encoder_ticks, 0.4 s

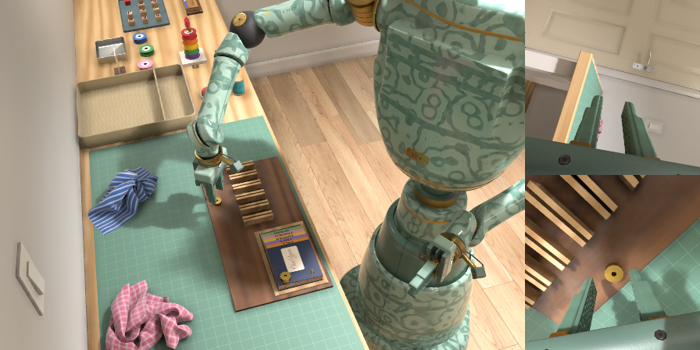R joints 61 58 -89 80 97 -72 -71, 436 -410 53, -2 0 -100, 90 44 -1, 40. L joints -26 7 -23 97 -117 -35 46, 344 153 70, 99 1 -10, 10 0 99, 24. Torso joints 413. Base. Camera 1044 448 1125, -48 -53 -70, -70 71 -5
2739,2710,1037,2958,3152,1228,1241,40,1747,2124,1783,3156,711,1644,2567,24,413,0,0,2048

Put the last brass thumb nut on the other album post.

2711,2675,1042,2903,3139,1256,1121,40,1747,2124,1783,3156,711,1644,2567,24,413,0,0,2048
